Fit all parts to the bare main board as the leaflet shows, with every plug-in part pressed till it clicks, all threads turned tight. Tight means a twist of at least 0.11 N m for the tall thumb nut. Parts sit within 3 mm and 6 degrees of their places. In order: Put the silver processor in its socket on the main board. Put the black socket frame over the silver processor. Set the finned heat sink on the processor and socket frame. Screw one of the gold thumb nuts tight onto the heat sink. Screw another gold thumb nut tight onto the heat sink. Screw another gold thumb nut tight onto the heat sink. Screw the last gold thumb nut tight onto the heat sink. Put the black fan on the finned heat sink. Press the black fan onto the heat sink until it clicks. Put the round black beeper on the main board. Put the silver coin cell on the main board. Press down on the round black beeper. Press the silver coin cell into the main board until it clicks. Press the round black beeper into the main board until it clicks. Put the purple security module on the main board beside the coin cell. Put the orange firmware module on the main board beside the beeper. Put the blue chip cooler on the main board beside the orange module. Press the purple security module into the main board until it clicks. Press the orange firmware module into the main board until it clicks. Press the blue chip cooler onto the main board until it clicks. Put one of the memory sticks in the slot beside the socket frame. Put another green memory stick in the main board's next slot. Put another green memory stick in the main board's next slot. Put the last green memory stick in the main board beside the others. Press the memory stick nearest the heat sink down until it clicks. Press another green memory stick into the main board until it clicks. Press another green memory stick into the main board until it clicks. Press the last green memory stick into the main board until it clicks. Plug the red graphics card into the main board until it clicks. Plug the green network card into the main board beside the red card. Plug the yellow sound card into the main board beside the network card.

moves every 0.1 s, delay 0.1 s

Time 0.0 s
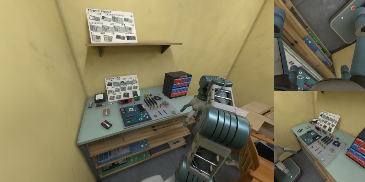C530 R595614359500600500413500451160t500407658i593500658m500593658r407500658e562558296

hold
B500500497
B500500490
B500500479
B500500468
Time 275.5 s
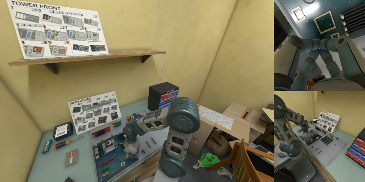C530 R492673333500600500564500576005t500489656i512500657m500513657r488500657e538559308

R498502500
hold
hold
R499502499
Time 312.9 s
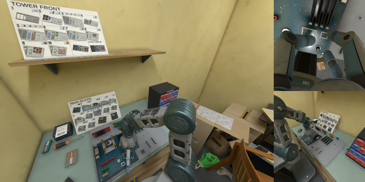C530 R488666339500600500600500500030t500476657i532500664m500525658r373500636e538559309

R487478510500497500500i476500489
R475479519500493500500i477500488
R465482527500491500500i479500486
R461484530500490499500i480500485
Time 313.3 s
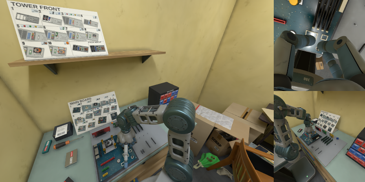C530 R482658344500600500600500505029t500476657i504500653m500524657r373500636e536559311

R460486530500489500500i483500485
R460486530500489500500i488500486e467511523
R460486530500490500500i492500489e468513522
R460486530501490500500i495500491
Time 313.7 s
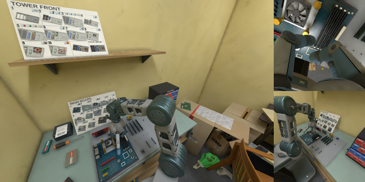C530 R463651358500600499598500522029t500476657i482500634m500524657r373500636e519564323

R460486530501490500500i496500491
R459486530501489501500i497500492
R460486531501489501500i498500492
R460486531501490500500i499500492
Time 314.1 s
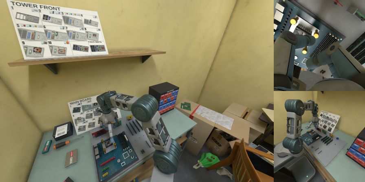C530 R446645371500600500593500537029t500476657i477500624m500524657r373500636e503569333

R461488532500491500500i499500492
R462492534500492500500i499500492
R469501534501494501500i499500491
R476514531i500500491
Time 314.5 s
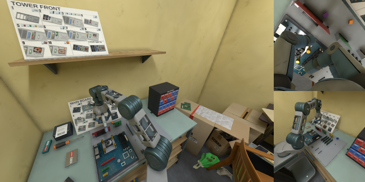C530 R432640383501600499588500548029t500476657i476500616m500524657r373500636e490575341

R485524523i500500491e481523516
R493531512i500500492e492517509
R499534503i501500491
R501533499i501500493
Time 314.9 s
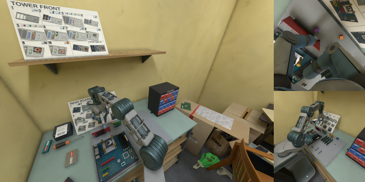C530 R425651393500600500587500550029t500476657i476500605m500524657r374500636e481585348

R501533500
R500533500
R500529500500500500500i500500499
R500522499
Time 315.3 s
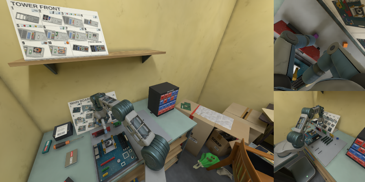C530 R425665393500600500587500550029t500476657i476500599m500524657r374500636e480588349

R500514500
R500506500
hold
hold
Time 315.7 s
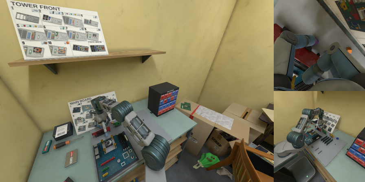C530 R425670393500600500587500550029t500476657i476500599m500524657r374500636e480589349

hold
Rt500502500m500498500
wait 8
R501494496494506497500
R503490492489511494500
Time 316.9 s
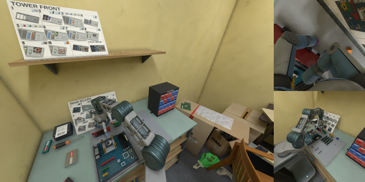C530 R425670393500600499587500549026t500478657i476500599m500522657r374500636e479590350

R503498494490509495500
R502508496495505497500
R501508498498502499500
hold
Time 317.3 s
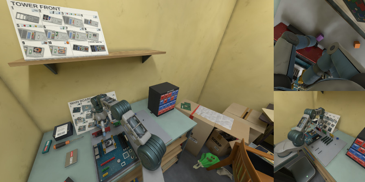C530 R426670390506599488592499539026t500478657i476500598m500522657r374500636e476591354

hold
hold
R500510500
R500519500e500511502
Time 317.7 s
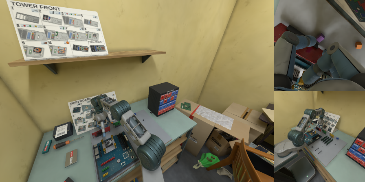C530 R426672390506599487592500539026t500478657i476500598m500522657r374500636e476592354

R500522500
R500518500
R500510499500500501500
hold
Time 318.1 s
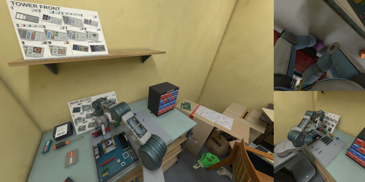C530 R426679390505599487592500539026t500478657i476500598m500522657r374500636e476595355

hold
hold
Rt500508500m500491500
hold
Rt500507500
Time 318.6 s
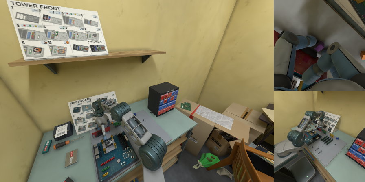C530 R426679390505599487592500539019t500481658i476500598m500519658r374500636e476595355

hold
hold
Rt500502500m500498500
Rt500503499m500497499
Rt500504499
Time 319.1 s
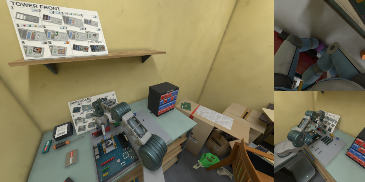C530 R426679390505599487592500539010t500485658i476500598m500515658r374500636e476595355

Rt500504498m500496498
hold
Rm500495497
hold
